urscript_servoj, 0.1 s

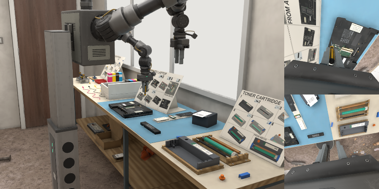R joints 128 40 -123 123 -69 20 -12, 450 -291 1241, 0 0 -100, -1 -100 0, 30. L joints 87 26 -125 79 -53 3 -123, 562 273 956, 0 0 -100, -100 -2 0, 14. Torso joints 932. Base. Camera -498 -1609 1457, 47 85 -24, 88 -48 0
servoj([2.2331, 0.7009, -2.1532, 2.1445, -1.2004, 0.3447, -0.2043]) # right
rq_move(186) # right
servoj([1.5112, 0.4528, -2.1811, 1.3840, -0.9336, 0.0576, -2.1502]) # left
rq_move(223) # left
set_torso([0.932])
set_base([0.000, 0.000, 0.0000])

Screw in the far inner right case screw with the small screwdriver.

servoj([1.4595, 0.4809, -2.0643, 1.3713, -1.0170, 0.0060, -1.6941]) # left
rq_move(255) # left
set_base([0.000, 0.000, -0.0001])
